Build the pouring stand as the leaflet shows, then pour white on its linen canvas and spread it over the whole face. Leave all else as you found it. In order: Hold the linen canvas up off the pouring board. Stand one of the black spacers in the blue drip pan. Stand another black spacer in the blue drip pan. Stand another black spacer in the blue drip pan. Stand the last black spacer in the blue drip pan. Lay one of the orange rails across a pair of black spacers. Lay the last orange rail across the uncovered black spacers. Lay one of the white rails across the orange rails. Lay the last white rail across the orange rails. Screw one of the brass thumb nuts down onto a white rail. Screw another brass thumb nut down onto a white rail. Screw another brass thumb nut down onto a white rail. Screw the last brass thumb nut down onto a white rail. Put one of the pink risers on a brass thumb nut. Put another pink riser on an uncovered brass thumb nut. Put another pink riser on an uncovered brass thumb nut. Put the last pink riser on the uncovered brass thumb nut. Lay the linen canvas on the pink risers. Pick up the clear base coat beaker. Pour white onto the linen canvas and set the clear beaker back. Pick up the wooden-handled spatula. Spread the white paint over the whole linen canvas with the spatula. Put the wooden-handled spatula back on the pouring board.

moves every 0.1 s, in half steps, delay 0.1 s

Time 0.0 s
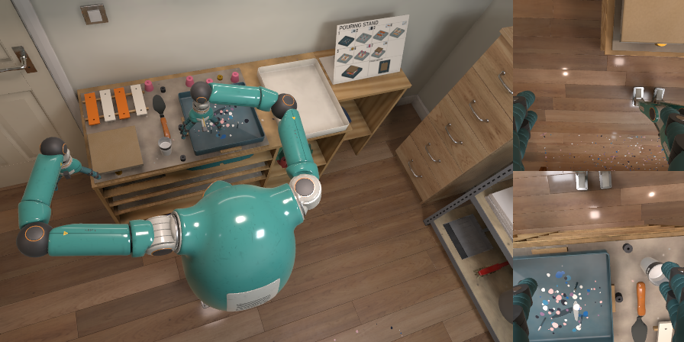C562 R484811449500600500404500471126t500425646i512574647m488574647e557765451 L374825394500600500595500530126t500575645i512426647m488426647e383760320

hold
R500512500497500499500e496524506 L500510500497500499500e502494506
R499534503e490566519 L501532502e497516510
R499554503497500499500e485600529 L501552504497500499500e487582505
R501554502e486602531 L499554503e483624500
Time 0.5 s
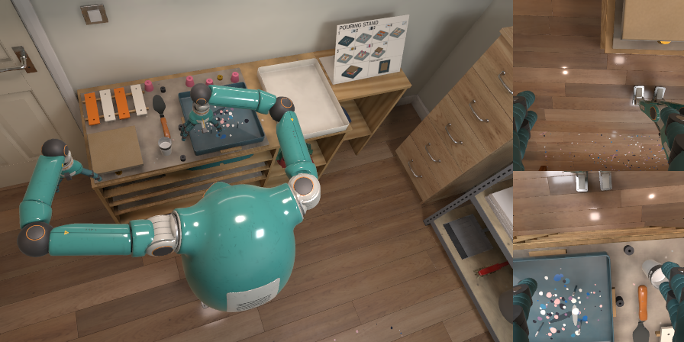C562 R484817450501600498404500471126t500425646i512574647m488574647e556772453 L374830394500600499596500530126t500575645i512426647m488426647e383761321

R500538500e486586525 L496540501e486632497
R499522498503500501500e484568519 L499526498503500501500e493608498
R500508496504500500500e484550515 L500508500505500502500e496580501
R502496499e489524506 L500496500e498540501
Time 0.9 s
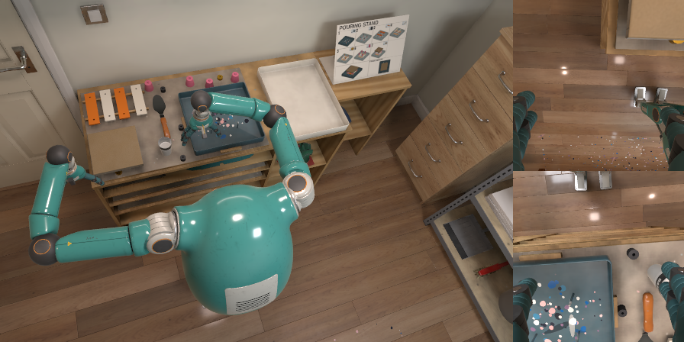C562 R484825449501600498404500471126t500425646i512574647m488574647e553791458 L374838394500600499595500530126t500575645i512426647m488426647e380787321

L501494502
hold
R500506500
hold
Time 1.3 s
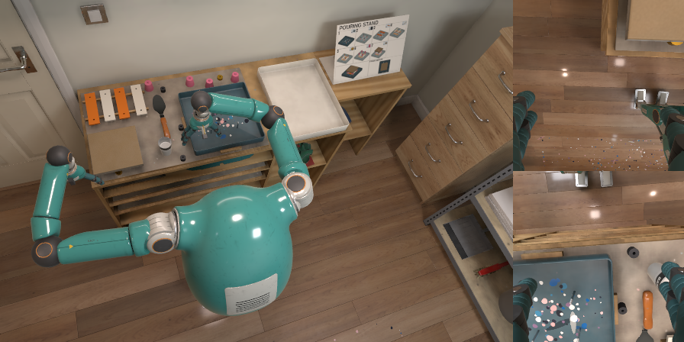C562 R484824449501600500404501471126t500425646i512574647m488574647e552794459 L374837394499600501595500530126t500575645i512426647m488426647e380792320

B499501500
B497504500
B493510500
B489515501
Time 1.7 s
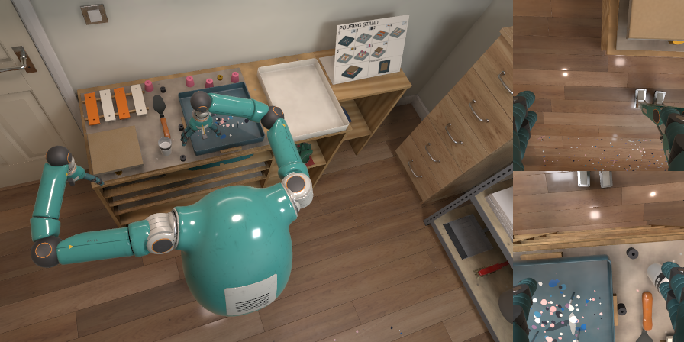C562 R483824449501600500404500471126t500425646i512574647m488574647e551794458 L374837394499600500595500530126t500575645i512426647m488426647e380792320

B486520501
B483525501
B480529501
B477532501
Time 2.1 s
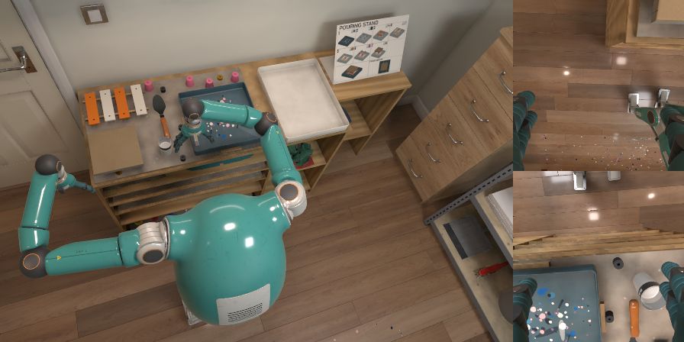C562 R476824440501600500404500471126t500425646i512574647m488574647e545794450 L366837384499600500595500530126t500575645i512426647m488426647e374792312

B476534501
B475536501
B474537501
B474537501
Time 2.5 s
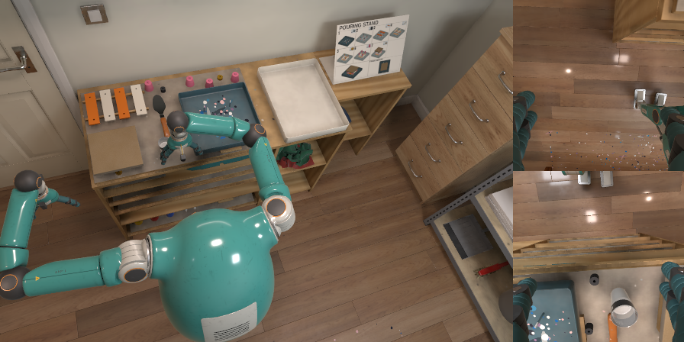C562 R465824425501600500405501470126t500425646i512574647m488574647e534794436 L355837369499600501595500530126t500575645i512426647m488426647e363792297

B475536501
B476534501
B477532501
B480528501
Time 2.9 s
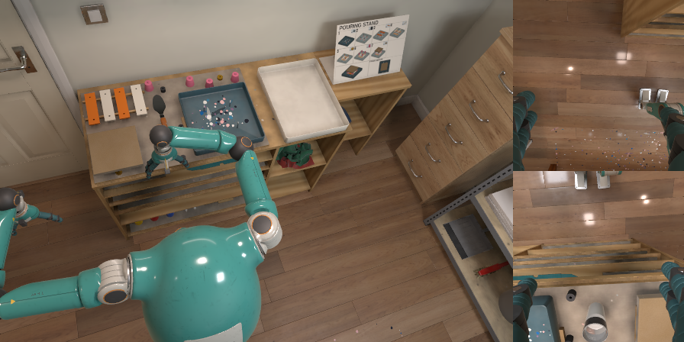C562 R453824410501600500405501470126t500425646i512574647m488574647e522794421 L344837354500600501595500531126t500575645i512426647m488426647e352792282

B483524501
B486520501
B489515501
B493510500
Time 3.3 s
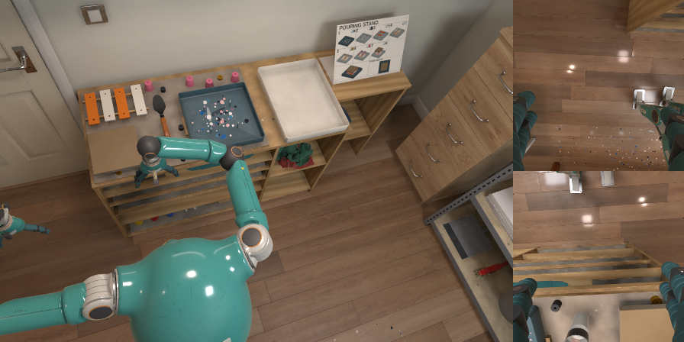C562 R445824400501600500405501470126t500425646i512574647m488574647e514794411 L336837343500600501595500531126t500575645i512426647m488426647e344792271

hold
hold
hold
hold
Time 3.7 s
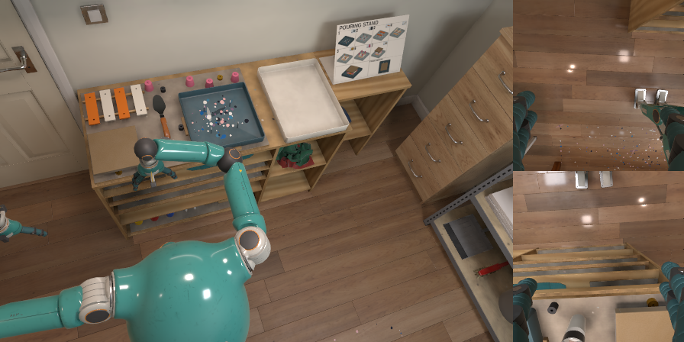C562 R444824398501600500405501470126t500425646i512574647m488574647e512794408 L335837342500600501595500531126t500575645i512426647m488426647e342792268

hold
hold
hold
hold
hold
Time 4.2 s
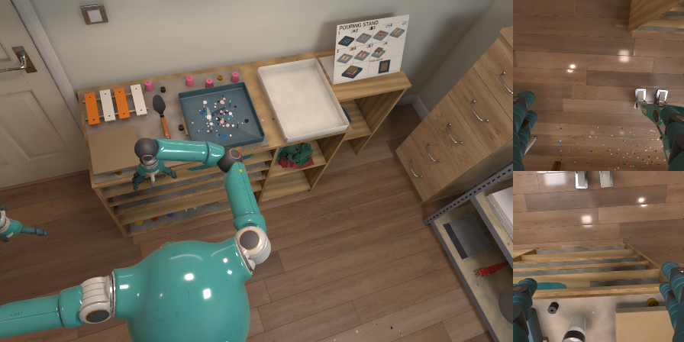C562 R444824398501600500405501470126t500425646i512574647m488574647e512794408 L335837342500600501595500531126t500575645i512426647m488426647e342792268

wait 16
R494506502505492502500t500502500i500498500m500498500e505488502 Lt500497500i500503500m500503500
R489516504512482504500t500511500i500489500m500489500e508476503 Lt500489500i500511500m500511500
R480530510526468505500t500512500i500488500m500488500e510460503 Lt500488500i500512500m500512500
R471542513536454506500t500510499i500489499m500489499e507454502 Lt500490500i500511500m500511500
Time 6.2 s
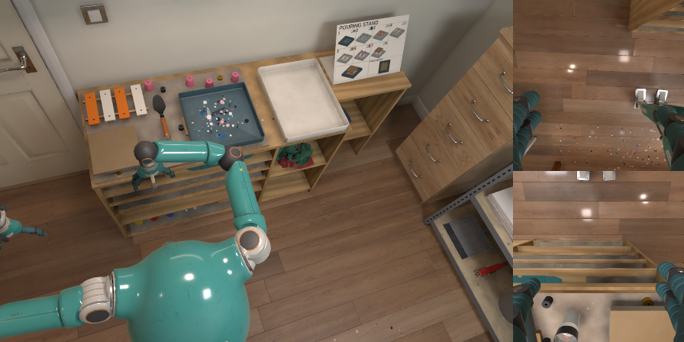C562 R442826399499600506408501461118t500432646i512567647m488567647e513792409 L335837342500600500595500531117t500568646i512433647m488433647e342792268

R465550520548442503500t500507499i500490499m500490499e495470498 Lt500492500i500511500m500511500
R461556521555436498500t500506500i500489500m500489500e483494496 Lt500494500i500511500m500511500
R458552518559436493500t500506500i500488500m500488500 Lt500494500i500511500m500511500
R459548516559438486500t500506500i500487500m500487500 Lt500494500i500511500m500511500
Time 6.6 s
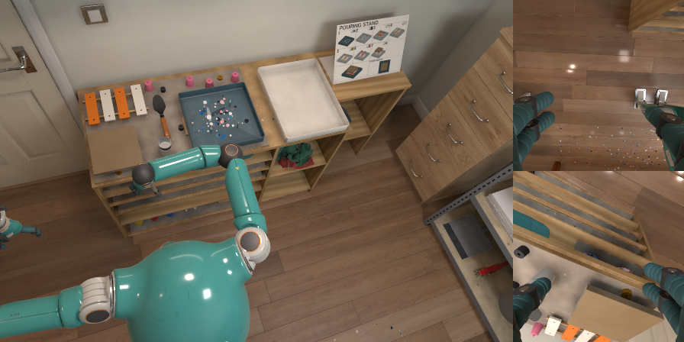C562 R435837404489591539432522430095t500442646i512553647m488553647e511786408 L335837342500600501595500531094t500558646i512447647m488447647e342791268

R458544514563440480500t500508500i500488500m500488500 Lt500493500i500511500m500511500
R459540511565446475500t500508500i500488500m500488500 Lt500492500i500511500m500511500
R462536508566450471500t500509500i500488500m500488500 Lt500492500i500512500m500512500
R463530505566456466500t500509500i500489500m500489500 Lt500491500i500512500m500512500
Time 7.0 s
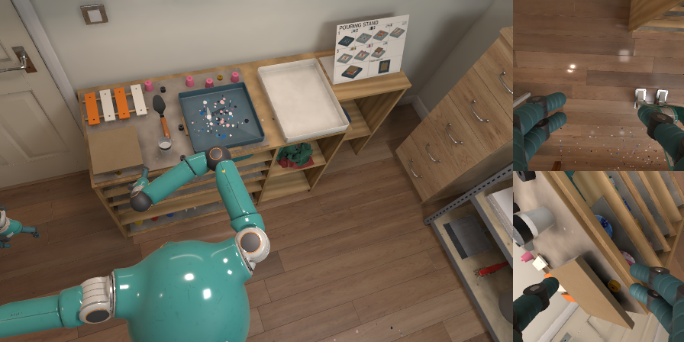C562 R425846408478568570472564429071t500450646i512539647m488539647e501786405 L335837342499600500595500531073t500550646i512460647m488460647e342792268

R468526501562464466500t500509500i500495500m500495500 Lt500491500i500512500m500512500
R473520497555472471500t500509500i500496500m500496500 Lt500491500i500512500m500512500
R482514498541482478500t500512500 Lt500489500i500506500m500506500
R489508498525492486500t500505499i500494499m500494499 Lt500488500i500506500m500506500
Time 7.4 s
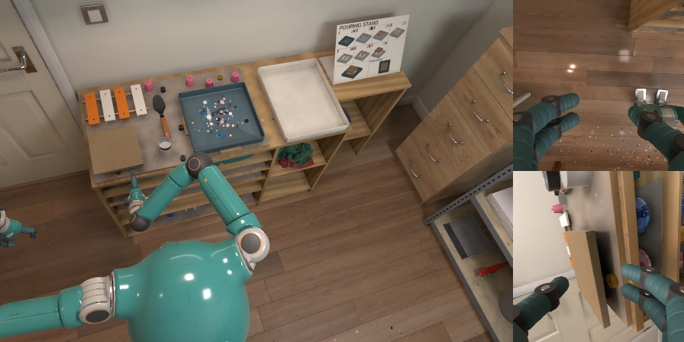C562 R419850408471539587505592460053t500461646i512531647m488531647e486786397 L335837342499600500595500531048t500539646i512474647m488474647e342792268

R496504500511498494500t500502500i500499500m500499500 Lt500487500
Rt500503500i500498500m500498500 Lt500497499i500504499m500504499
R500500500t500511498i500494499m500494499 Lt500490497i500509498m500509498
Rt500501500i500501500m500501500 Lt500496499i500502499m500502499
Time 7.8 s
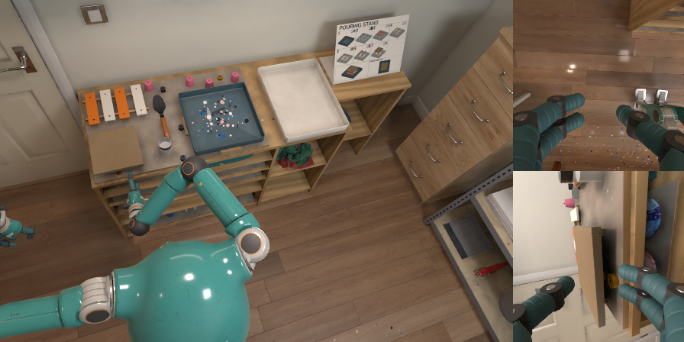C562 R418851408471534590510594468044t500467645i512528646m488528646e482787394 L335837342500600501595500531032t500528646i512478647m488478647e342792268

R498500501t500502500i500500501m500500501 Lt500491498i500505499m500505499
R491506510t500500501i500502501m500502501 Lt500500501i500496501m500496501
R482514520500498500500
R470522535
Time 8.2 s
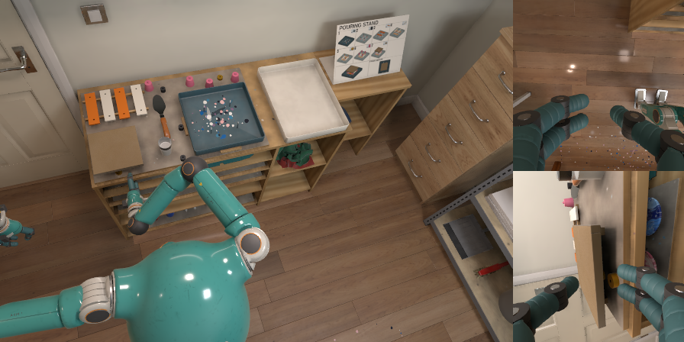C562 R417852410471534589510594467039t500471645i512528647m488528647e482787394 L335837342500600501595500531023t500521644i512481646m488481646e342792268

R462526546e491516493
R465522554e493512494
R474512555
R482504549
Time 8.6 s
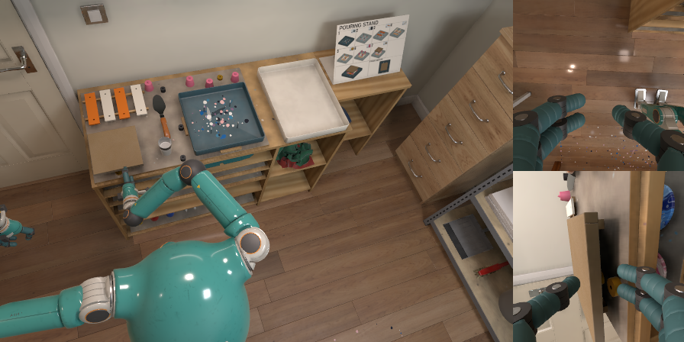C562 R409856420470534589510594468039t500472645i512528647m488528647e480791392 L335837342500600501595500531027t500523645i512478647m488478647e342792268

R487502544
R487500535
R491500527
R493500522
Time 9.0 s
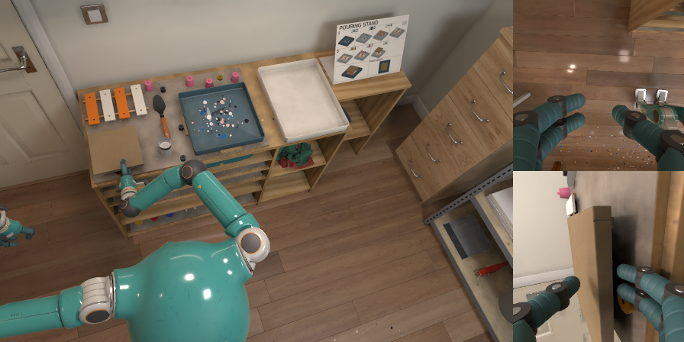C562 R407856428470534589511594467038t500472645i512527647m488527647e481792393 L335837342499600501595500531028t500523645i512478647m488478647e342792268

R497502510
hold
hold
Rt500504500i500496500m500496500
Rt500505500i500495500m500495500
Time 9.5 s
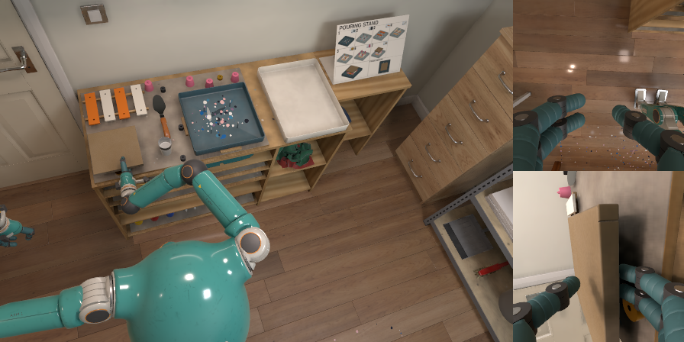C562 R406857430470534589510594467038t500472645i512527647m488527647e482792393 L335837342500600501595500531028t500523645i512478647m488478647e342792268

Rt500505500i500495500m500495500
Rt500505500i500495500m500495500
Rt500505500i500495500m500495500
Rt500505500i500495500m500495500
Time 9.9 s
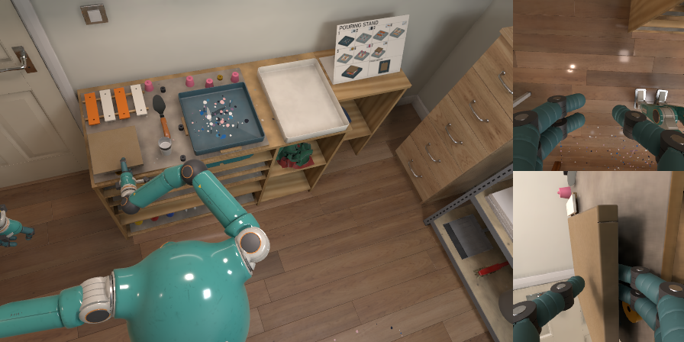C562 R406857430470534589510594468027t500478645i512521647m488522647e482792393 L335837342500600501595500531028t500523645i512478647m488478647e342792268

Rt500505500i500494500m500494500
Rt500505500i500494500m500494500
Rt500505500i500494500m500494500
Rt500504498i500496498m500496498
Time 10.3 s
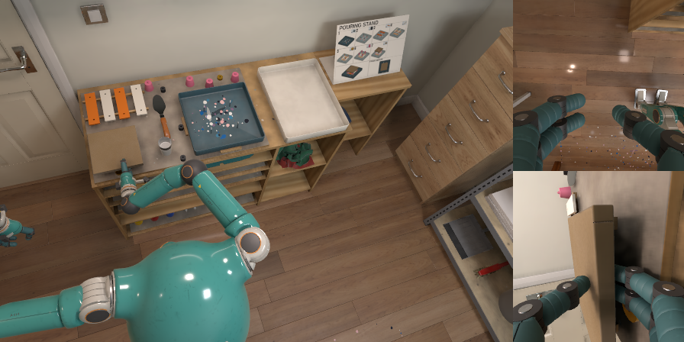C562 R406857430470534589510594468016t500483646i512516647m488516647e481792393 L335837342500600501595500531028t500523645i512478647m488478647e342792268

Rt500513494i500490495m500490495
Rt500521489i500483492m500483492
R499498498t500523488i500482492m500482492
R500488496507500502500i500482492m500482492
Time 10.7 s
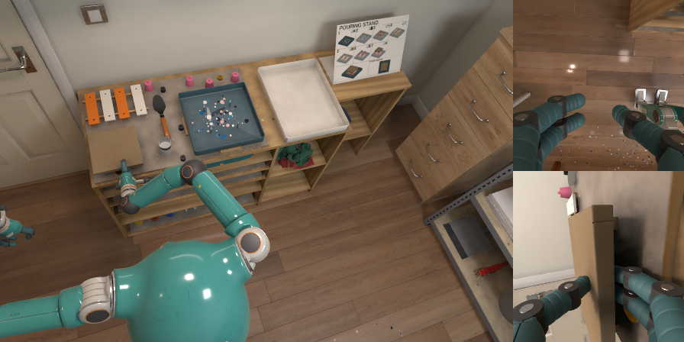C562 R406857430470534589510594468012t500485644i512515646m488515646e481792393 L335837342500600501595500531028t500523645i512478647m488478647e342792268

R502474493514500503500
R505464490517500504500
R507456489515500505500i500483493m500483493
R514444492515502505500
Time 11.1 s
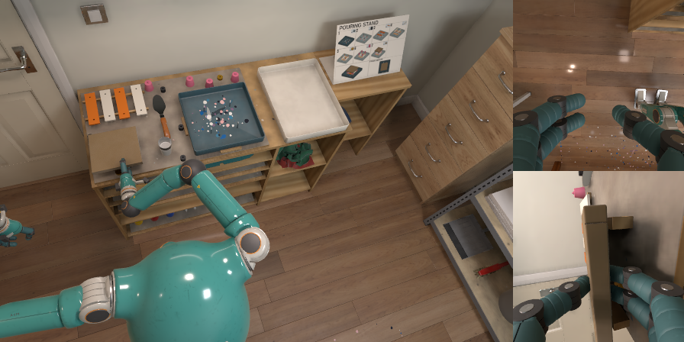C562 R407851428469525592508597476011t500485644i512513645m488514645e481791393 L335837342500600501595500531028t500523645i512478647m488478647e342792268

R523432500513506506500e508452505
R543422518510510503500
R560414535507514502500
R575414551503518501500
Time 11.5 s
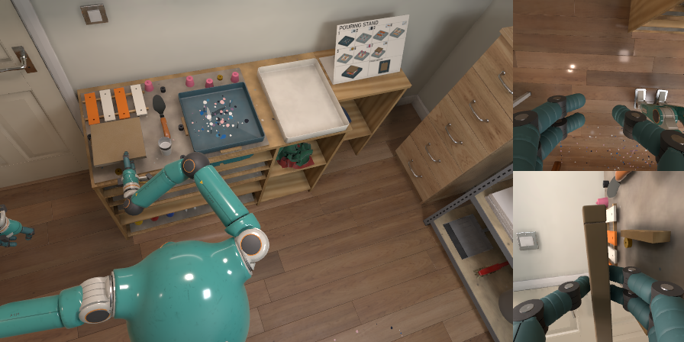C562 R414835430473517595505599484011t500485644i512513645m488514645e483781394 L335837342500600501595500531028t500523645i512478647m488478647e342792268

R585422562503520501500
R591428564503522501500
R597434564500522500500e572446520
R600438561498522501500
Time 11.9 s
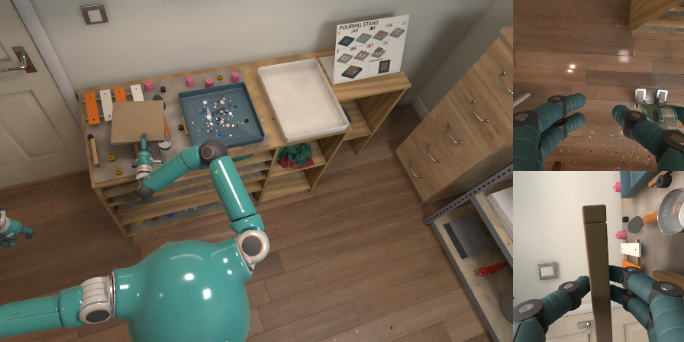C562 R432819443488516598502599484011t500485644i512513645m488514645e497769401 L335837342500600501595500531028t500523645i512478647m488478647e342792268

R603444557497524503500
R608452553494526507500
R613458549491526510500
R619466543488528513500e593472503 Le498500501
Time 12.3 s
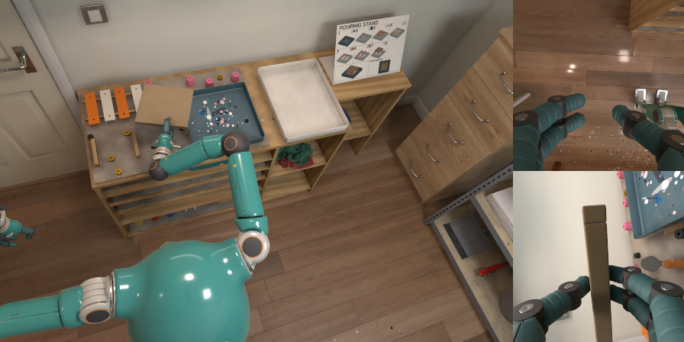C562 R456808455504520598496598480011t500485644i512513645m488514645e515759404 L335837342500600501595500531028t500523645i512478647m488478647e342791268

R622474535486530518500e591476498
R624482528483532523500
R626488523480534527500i500485495
R629500513479538529500
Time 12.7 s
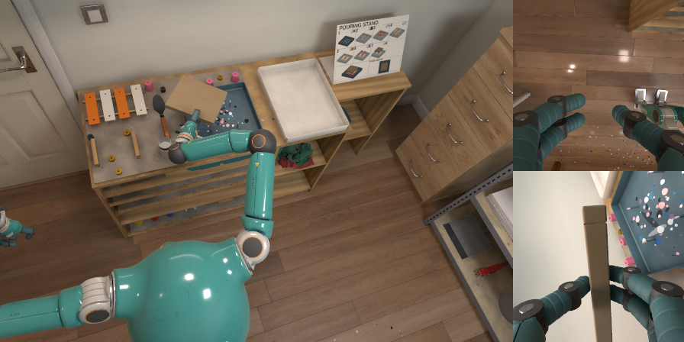C562 R483803462522533592476593472011t500485644i512513645m488514645e536754404 L335837342500600501595500531028t500523645i512478647m488478647e342791268

R630508504480540531500e595502481
R626516495479542536500e591506476
R625522487480544538500e591508470
R623530479480546538500
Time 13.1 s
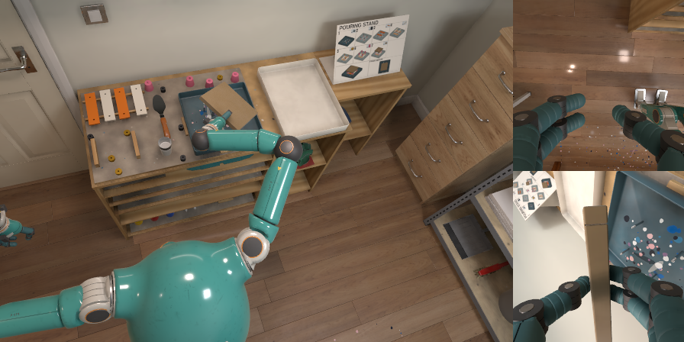C562 R511806462536554576445578470011t500485644i512513646m488514645e557755400 L335837342500600501595500531028t500523645i512478647m488478647e342791268

R620536472481550539500
R614544463483552541500
R610552456483554541500
R604558448483554541500
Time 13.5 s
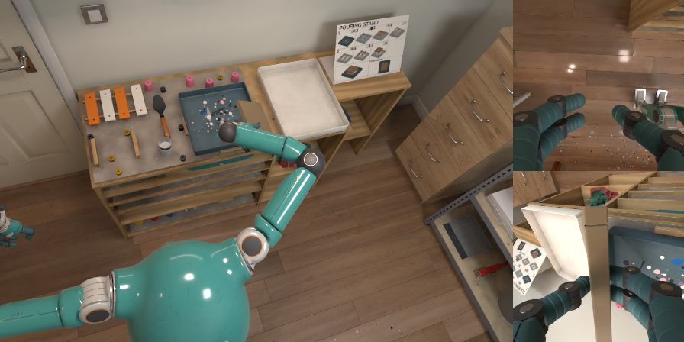C562 R536815454540575552417554487011t500485644i512513646m488514646e576759392 L335837342500600501595500531028t500523645i512478647m488478647e342792268

R598562444485556540500
R593568439486556537500
R585574436486556535500
R578578434487556535500
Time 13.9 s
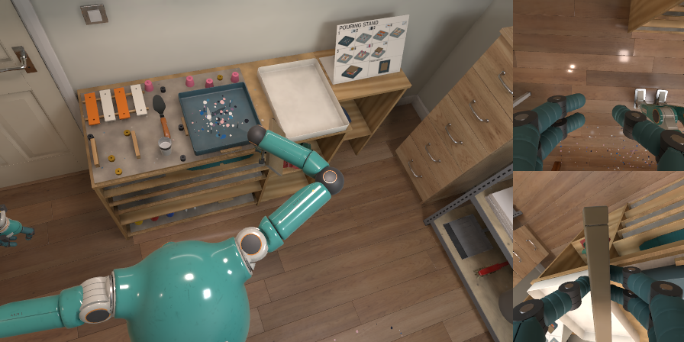C562 R557830441532590528406528520011t500485644i512513646m488514645e592764379 L335837342500600501595500531028t500523645i512478647m488478647e342792268

R574584431489556532500
R570590431490554530500
R564592431489552528500
R557592431490550525500i500484493
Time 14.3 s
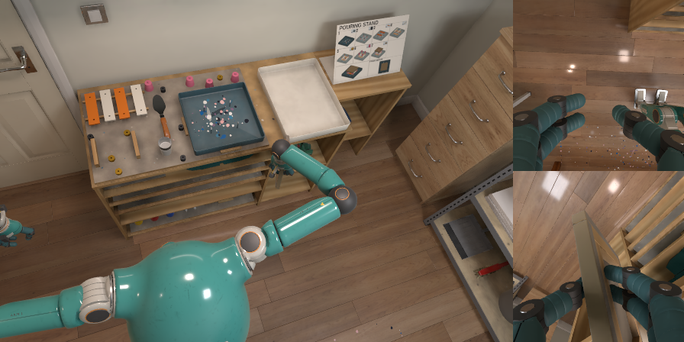C562 R572848425517598510417509555009t500487644i512513646m488512645e603768364 L335837342500600501595500531028t500523645i512478647m488478647e342792268

R551590436493544522500
R543584443496538517500e515510466
R535574452497530514500e509508479
R523556466498522511500e505502490
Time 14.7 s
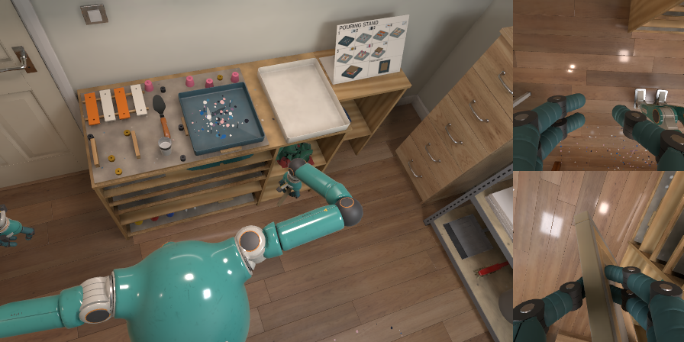C562 R582867412504600501437502578009t500487644i512513646m488512645e607769355 L335837342500600501595500531028t500523645i512478647m488478647e342792268

R521544471498516505500e502502495
R510522486501508502500
hold
Ri500483493m500486494
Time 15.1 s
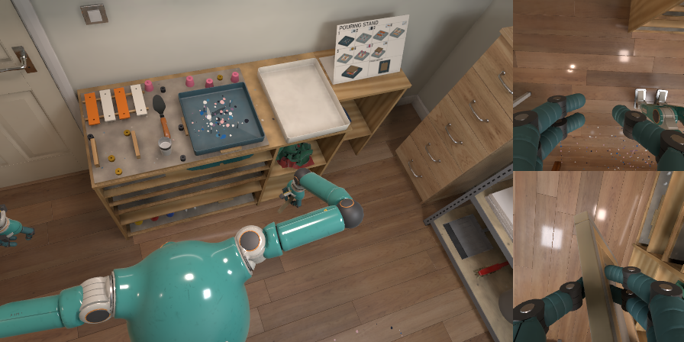C562 R585875407500600500446500584009t500487644i512513646m488512645e608770353 L335837342499600501595500531028t500523645i512478647m488478647e342791268

hold
hold
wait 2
L501502502500498500500
L503502503501494497500e500508504
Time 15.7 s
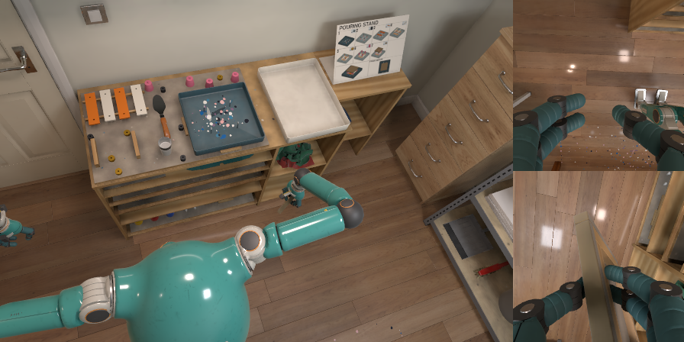C562 R585875407500600500445500584009t500487644i512513646m488512645e608770353 L335837342500600501595500531028t500523645i512478647m488478647e342791268

L505504507501488497500e498512507
L507508512500482496500e498512511
L510508515502478495500e498512511
L513510518502474495500e497514514
